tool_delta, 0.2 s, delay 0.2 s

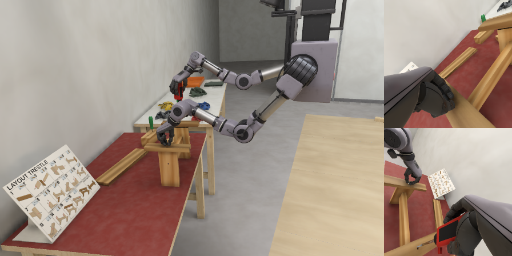R -94 356 1599, -14 99 7, -84 -8 -53, 31, tips -7 19 121, 22 61 123, 5 70 124, -13 77 122, -32 65 110. L -158 546 1286, 0 100 0, 89 0 -46, 4, tips 15 -38 124, 21 -57 125, 5 -56 125, -11 -40 66, -27 -38 59. Base. Camera 801, -2 34 94, 100 6 0

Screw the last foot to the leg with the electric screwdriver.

R501500505500500500485t519548484i498479490m500485495r503493499l507501500 L500500501500500500501t500500500i500500500m500500500r500500500l500500500 B500500500
